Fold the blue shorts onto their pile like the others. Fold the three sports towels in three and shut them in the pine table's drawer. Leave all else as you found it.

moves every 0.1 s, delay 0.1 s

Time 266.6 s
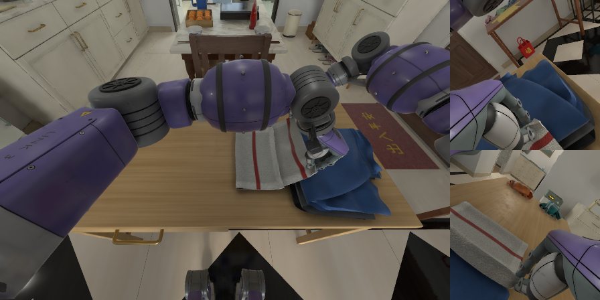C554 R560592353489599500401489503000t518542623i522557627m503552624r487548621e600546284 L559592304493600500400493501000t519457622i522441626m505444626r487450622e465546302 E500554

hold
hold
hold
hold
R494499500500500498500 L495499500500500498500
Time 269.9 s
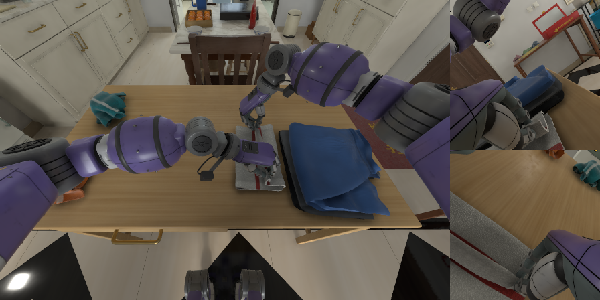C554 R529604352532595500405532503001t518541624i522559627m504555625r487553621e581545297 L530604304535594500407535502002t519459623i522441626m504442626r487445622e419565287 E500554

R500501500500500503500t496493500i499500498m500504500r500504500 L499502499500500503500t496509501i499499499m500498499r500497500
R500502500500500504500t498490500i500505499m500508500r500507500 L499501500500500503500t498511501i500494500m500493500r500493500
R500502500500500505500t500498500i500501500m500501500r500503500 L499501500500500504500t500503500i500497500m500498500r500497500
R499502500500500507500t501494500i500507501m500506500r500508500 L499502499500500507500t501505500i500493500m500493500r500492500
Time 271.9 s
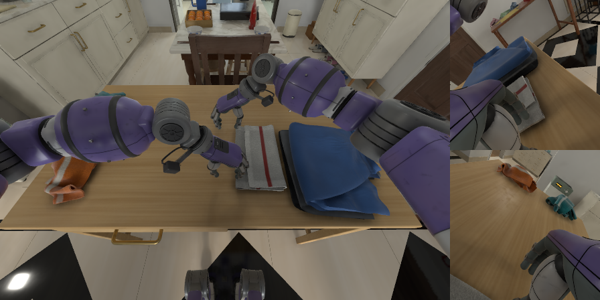C554 R503603351501600500400501507045t514517624i521577626m504578625r487578621e575553297 L502603303501600500400501498045t514483625i521423625m504423625r487422622e408552285 E500554

R491489498500502500500 L489489501500499500500
R495494499t500499500 L494494502
R498498500500501500500
hold
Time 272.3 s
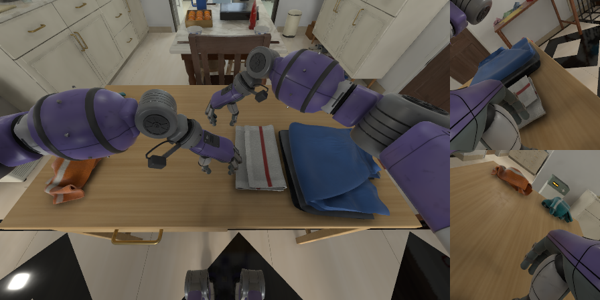C554 R500599351501600500400501509046t515516624i521577626m504578625r487578621e574551298 L498599303501600500400501497046t515484625i521423625m504422625r487422622e403550282 E500554

R501500500
hold
hold
B500502500
B500507500
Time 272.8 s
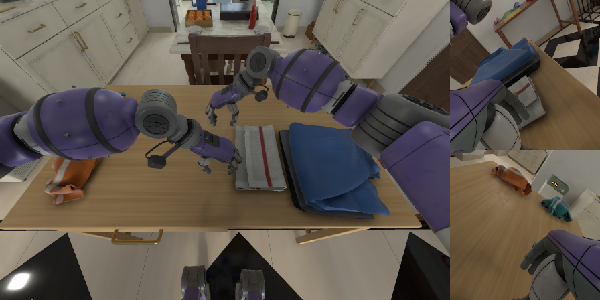C554 R500599351501600500401501510047t515516624i521577626m504578625r487578621e574551298 L498599303501600500400501497046t515484625i521423625m504422625r487422622e403550283 E500554

B499512500
B499517500
B499522500
B499526500
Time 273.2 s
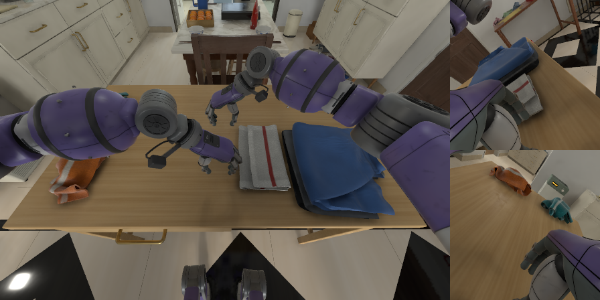C554 R500599351501600500401501510047t515516624i521577626m504578625r487578621e573551298 L498599303501600500400501497046t515484625i521423625m504422625r487422622e402550282 E500554

L500500500 B498530499
B498533499
B498536500
B498538500
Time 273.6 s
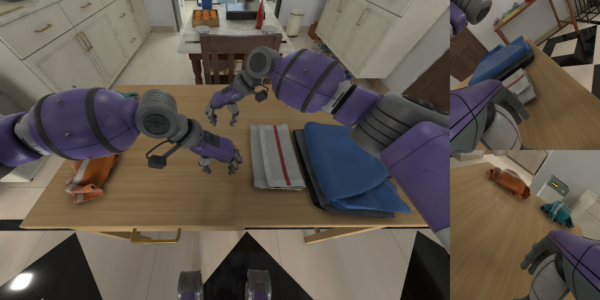C554 R500599351501600500401501510047t515516624i521577626m504578625r487578621e572551298 L498599303501600500400501497046t515484625i521423625m504422625r487422622e401550282 E500554

B498539500
B498540499
B498539499
B498538500
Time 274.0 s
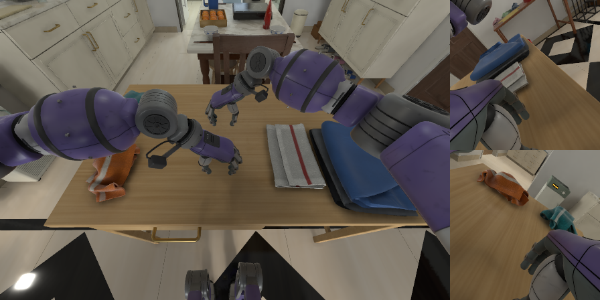C554 R500599351501600500401501510047t515516624i521577626m504578625r487578621e574551298 L498599303501600500400501497046t515484625i521423625m504422625r487422622e403550283 E500554

B498537500
B498536500
B498533499
B498529500
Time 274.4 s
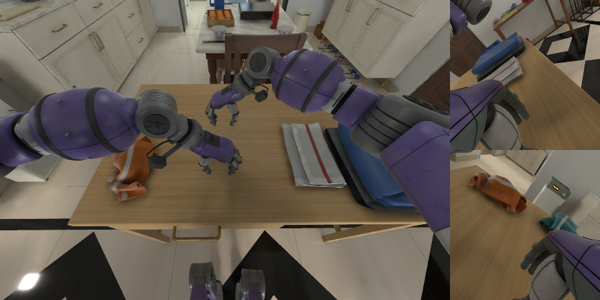C554 R500599351501600500401501510047t515516624i521577626m504578625r487578621e574551298 L498599303501600500400501497046t515484625i521423625m504422625r487422622e403550283 E500554

B499525500
B499520500
B499516500
B499511500
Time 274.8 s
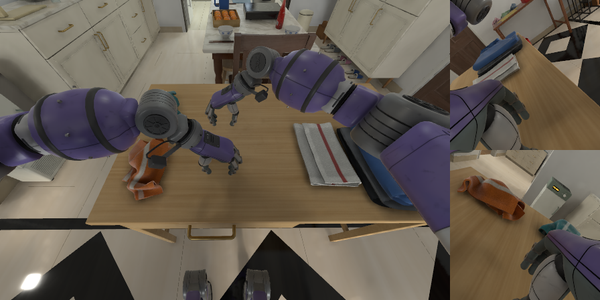C554 R500599351501600500401501510047t515516624i521577626m504578625r487578621e574551298 L498599303501600500400501497046t515484625i521423625m504422625r487422622e403550283 E500554

B500506500
hold
hold
hold
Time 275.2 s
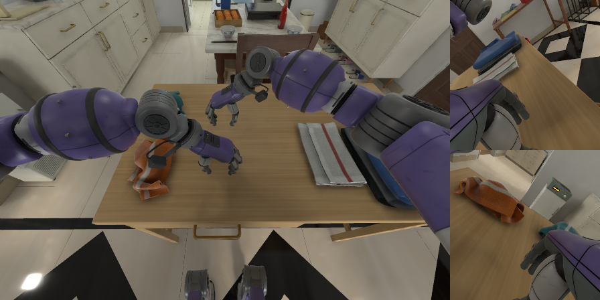C554 R500599351501600500401501510047t515516624i521577626m504578625r487578621e574551298 L498599303501600500400501497046t515484625i521423625m504422625r487422622e403550283 E500554

hold
hold
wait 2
R496499496500499502500 L493497498
R492499492500499503500 L485493497
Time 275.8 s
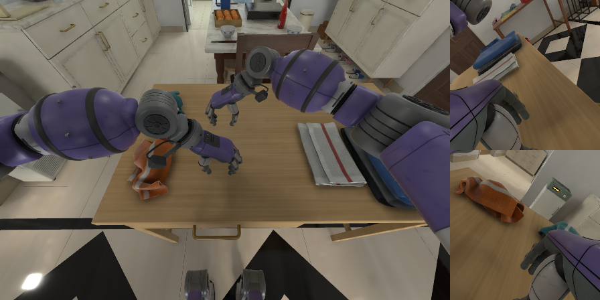C554 R500599351501600500401501510047t515516624i521577626m504578625r487578621e574551298 L498599303501600500400501497046t515484625i521423625m504422625r487422622e403550283 E500554

R486499488500498505500 L475490495500501500500
R482499485500497506500 L470489494
R479499484500497507500 L467490494
R478499484500497508500 L467492493500501501500
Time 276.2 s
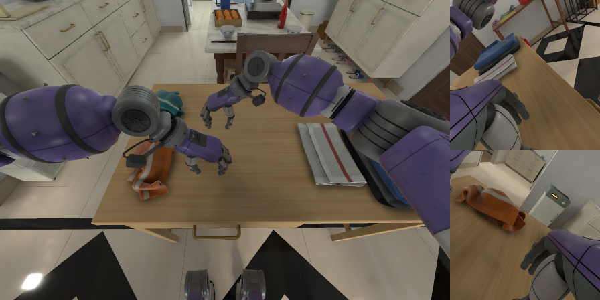C554 R495599346495600500400495507047t515516624i521577626m504578625r487578621e575553297 L489596302501600500400501498046t515484625i521423625m504422625r487422622e396547276 E500554

R477500483500497508500 L467494493
R476500483500497508500 L466496493
R476500484500498508500 L467499494
R475501484500498509500 L467501494499499500500
